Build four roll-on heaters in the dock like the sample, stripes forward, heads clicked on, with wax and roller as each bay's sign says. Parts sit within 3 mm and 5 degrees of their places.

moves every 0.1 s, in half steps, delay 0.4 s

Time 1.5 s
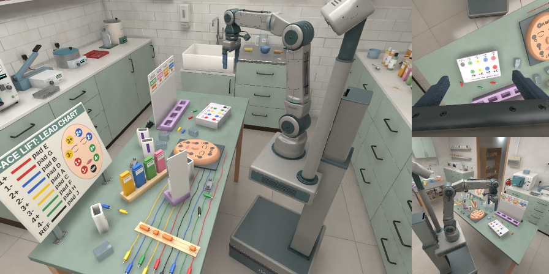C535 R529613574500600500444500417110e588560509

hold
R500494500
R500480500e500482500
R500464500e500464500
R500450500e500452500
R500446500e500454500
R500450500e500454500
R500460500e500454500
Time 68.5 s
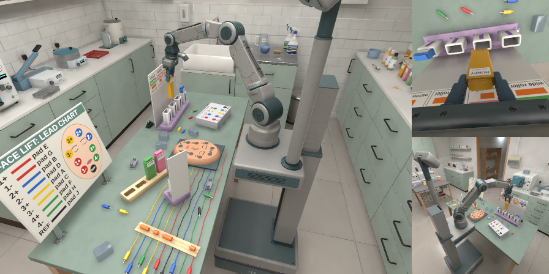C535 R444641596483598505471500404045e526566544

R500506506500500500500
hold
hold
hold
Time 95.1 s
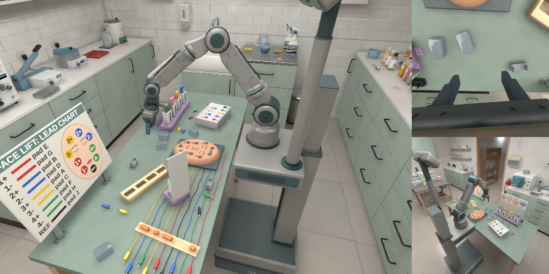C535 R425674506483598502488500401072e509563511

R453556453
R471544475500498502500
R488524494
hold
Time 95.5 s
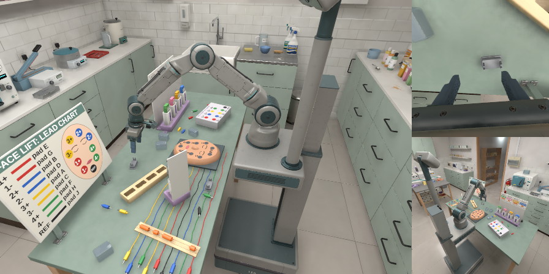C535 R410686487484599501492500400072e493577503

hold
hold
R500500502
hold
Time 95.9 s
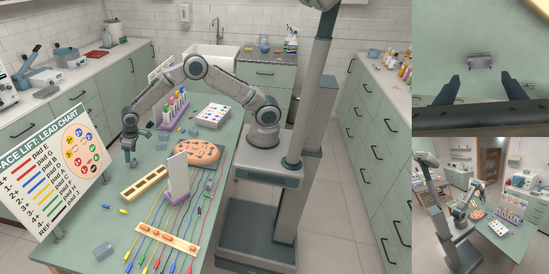C535 R404694482483599501494500400072e486587499

R500504500
R504516500
R506532498500500500489
R506544498
R502546498
R502542500500502500500
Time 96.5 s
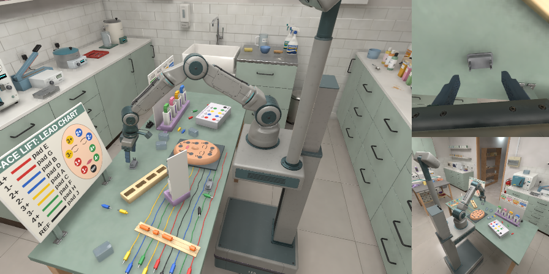C535 R405694482483598501493500400072e486587499

R500534502
R500520502
R500508500
hold
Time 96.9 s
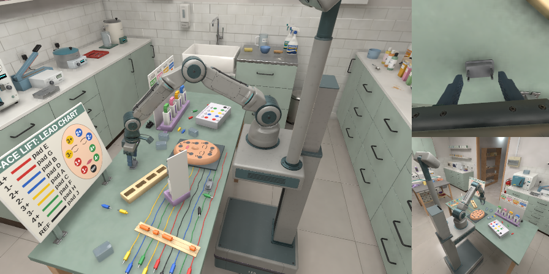C535 R406701481483598501493500400061e484590498

R500498500500500500460
R500498500500500500460
R500500500500500500460
R500500500500500500490
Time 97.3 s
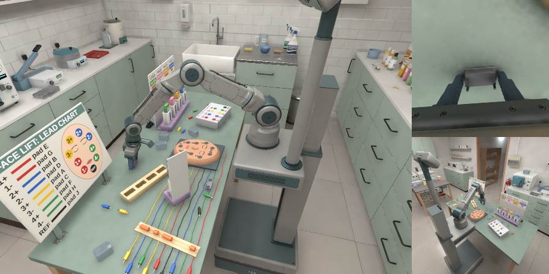C535 R406706482483598501493500400061e483593498

R500500500500500500490
R500500500500500500490
hold
hold
hold
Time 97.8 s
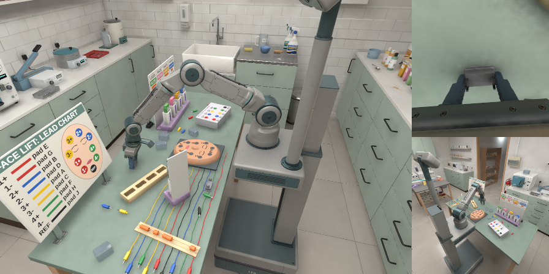C535 R406706482483598501493500400049e483593497

hold
R502476502
R504452506
R511422526
R523410551500502500500
R534404579500504500500
R543410595500504498500
R547420607500504498500
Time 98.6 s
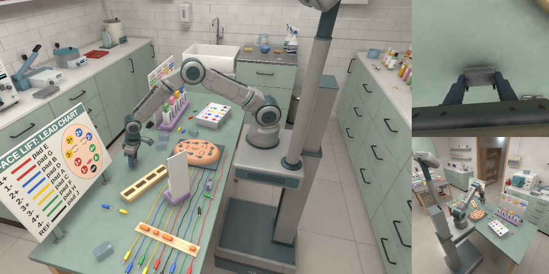C535 R406702482483598501493500400049e484590498

R547428613500506498500
R551436617
R549440619500506500500
R549446621500506500500
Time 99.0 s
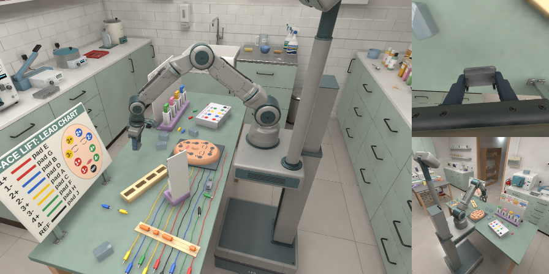C535 R412684495482598502491500400049e494576506

R549448623500506498500e555472551
R551454625500506498500
R549456627
R549462627500504500500
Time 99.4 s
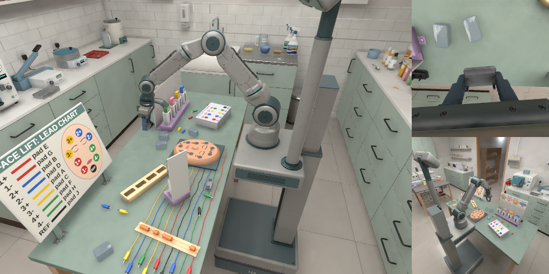C535 R421670519483598502487500401049e507566516

R549464627500506500500
R550470629500506500500
R548474631500506500500
R546482633500506500500
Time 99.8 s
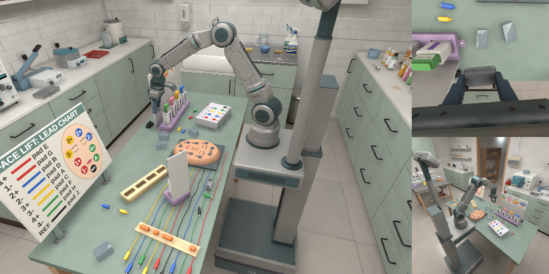C535 R431661544483599502484500401049e517561526

R544488635500506500500
R540498635502506500500
R536510633502506500500
R523528621
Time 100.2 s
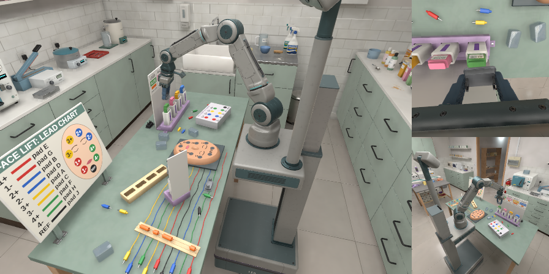C535 R440654569483599503480499402049e524561534

R513542604500504500500
R500548568
R495540536
R494522512
